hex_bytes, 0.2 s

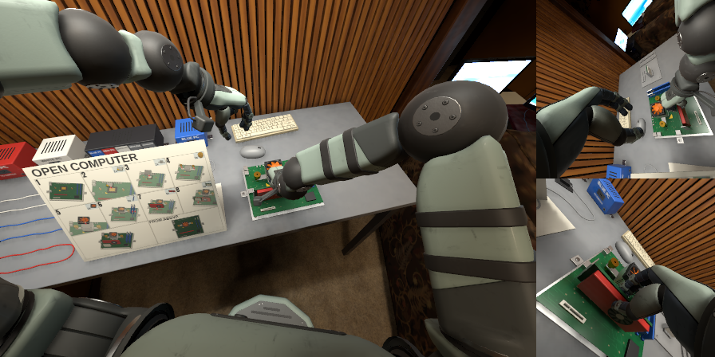R 21 561 363, -1 100 6, -22 -6 97, 10, tips 12 26 104, 19 48 105, 5 49 105, -8 36 46. L -69 308 349, 1 100 4, -71 4 -70, 32, tips 13 -17 104, 20 -62 105, 5 -62 105, -8 -34 55. Base. Head 7 54. Camera 650, 0 81 58, 100 0 0

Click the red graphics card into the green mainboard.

7FE7FF81C800800800FFF80080080080080080080080080080080080080080080080080080099F800800800800800800800800800800800800800800800800800
